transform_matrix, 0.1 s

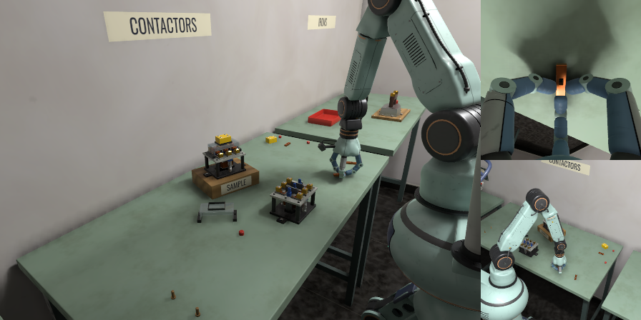R 279 -201 6, 0 0 -100, 13 -99 0, 12, tips 0 -15 132, 12 8 132, -11 6 131. Base. Camera 3 807 512, 54 -74 -41, -81 -58 -3
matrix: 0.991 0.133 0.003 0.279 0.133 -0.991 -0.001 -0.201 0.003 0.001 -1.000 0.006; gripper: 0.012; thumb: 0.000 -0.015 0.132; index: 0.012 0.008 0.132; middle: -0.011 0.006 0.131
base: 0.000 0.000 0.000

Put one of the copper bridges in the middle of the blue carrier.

matrix: 0.979 0.203 0.003 0.281 0.203 -0.979 0.000 -0.191 0.002 0.001 -1.000 0.025; gripper: 0.000; thumb: 0.000 -0.013 0.131; index: 0.010 0.004 0.130; middle: -0.010 0.006 0.131
